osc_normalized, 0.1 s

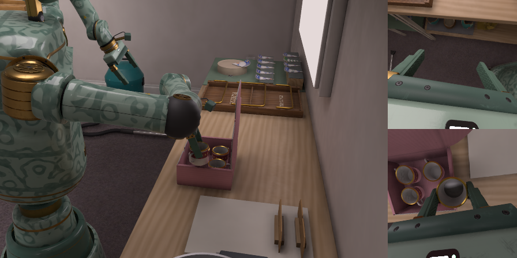R 491 -74 143, 32 -12 -94, -34 -94 1, 57. L 343 442 227, 52 2 -85, -43 -85 -29, 110. Base. Camera 218 -1042 726, 23 86 -46, 97 -25 0

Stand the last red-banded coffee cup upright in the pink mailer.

[0.024, 0.130, -0.005, 0.006, -0.002, -0.110, 0.14, 0.000, 0.000, 0.000, 0.000, 0.000, 0.000, -1.00, 0.000, 0.000, 0.000]
